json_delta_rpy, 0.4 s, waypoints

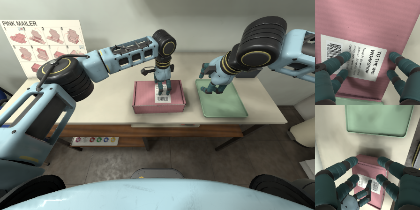R 445 -192 960, 44 4 -90, -90 -6 -44, 33, tips 19 -24 131, 19 25 131, -19 24 131, -19 -24 131. L 522 -23 848, 2 0 -100, 97 24 2, 64, tips 19 44 131, 19 -36 130, -19 -44 131, -19 45 131. Base. Head 0 56. Camera 124 -1 1281, 55 0 -83, 0 -100 0

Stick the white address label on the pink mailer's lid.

{"right": {"position": {"x": 0.4, "y": 0.2, "z": 0.1}, "index": {"index_x": 0.0, "index_y": 0.1, "index_z": 0.1}, "middle": {"middle_x": 0.0, "middle_y": 0.7, "middle_z": 0.0}, "ring": {"ring_x": 0.0, "ring_y": 0.0, "ring_z": -0.2}}, "left": {"position": {"x": -7.4, "y": -0.3, "z": -3.7}, "rotation": {"roll": 0.0, "pitch": -0.4, "yaw": 0.1}, "grip": 0.74, "thumb": {"thumb_x": 0.0, "thumb_y": 0.8, "thumb_z": 0.1}, "index": {"index_x": 0.0, "index_y": -14.6, "index_z": 0.3}, "middle": {"middle_x": 0.0, "middle_y": 0.1, "middle_z": 0.4}, "ring": {"ring_x": 0.0, "ring_y": -0.7, "ring_z": 0.3}}}
